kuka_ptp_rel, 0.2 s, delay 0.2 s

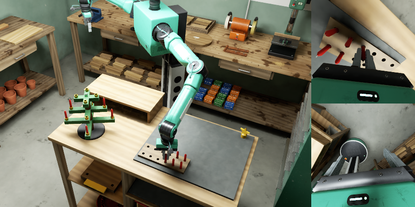R joints 108 62 -91 122 -74 98 -118, 462 -278 368, 0 0 -100, 0 -100 0, 110. L joints 57 91 -89 62 -73 62 30, 353 850 70, 1 0 -100, 90 -44 1, 11. Torso joints 753. Base. Camera 881 1820 1319, -33 -71 -62, -91 41 2

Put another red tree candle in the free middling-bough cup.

R: PTP_REL {A1 -0.03, A2 -0.08, A3 -0.02, A4 -0.10, A5 -0.02, A6 -0.01, A7 -0.03}
L: PTP_REL {A1 1.79, A2 0.41, A3 3.69, A4 4.01, A5 -3.95, A6 4.20, A7 4.85}
L: GRIP(0.1)
